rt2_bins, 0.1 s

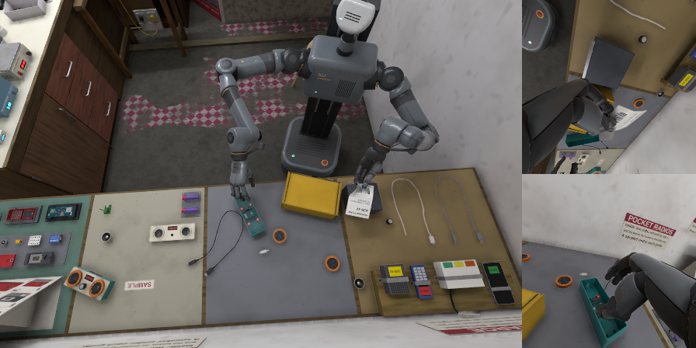R 702 -250 149, 29 37 -88, 96 -10 27, 51, tips 17 13 123, 27 81 125, 6 81 124, -16 81 121. L 598 169 222, 96 -24 -16, 17 0 99, 0, tips 17 -40 123, 24 -51 125, 6 -53 124, -13 -48 121. Base. Camera 972 -101 1097, -35 -12 -93, -25 97 -3

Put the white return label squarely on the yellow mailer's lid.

0 128 128 128 128 128 128 118 128 128 128 128 128 128 128 128 128 128 128 128 128 128 128 128 128 128 255 128 128 128 128 128 128 128 128 128 128 128 128 134 128 124
